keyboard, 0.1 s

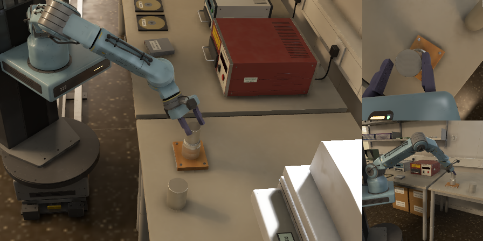R 107 998 1098, 52 74 -42, -63 -1 -78, 55. Base. Camera 1130, 5 66 75, 100 -8 0

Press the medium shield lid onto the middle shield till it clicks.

> a1 r2 s1
